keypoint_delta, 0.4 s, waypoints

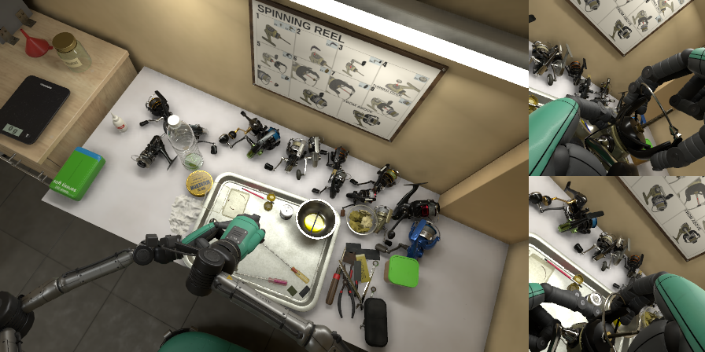R -44 801 150, 13 99 -5, 42 -1 91, 56, tips 15 9 124, 23 84 125, 5 76 125, -10 43 56, -22 42 51. L -62 844 133, 89 7 -46, -45 -9 -89, 92, tips 15 5 125, 24 -102 125, 6 -102 125, -10 -40 66, -21 -39 59. Base. Camera 1039, 0 93 36, 100 0 0

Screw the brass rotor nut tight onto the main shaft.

R500500499506500514494500488t503528496i497480497m502494499r500499500l500500500 L500500500498499496502501504t501503498i500496499m500495500r500500500l500500500 B500500500
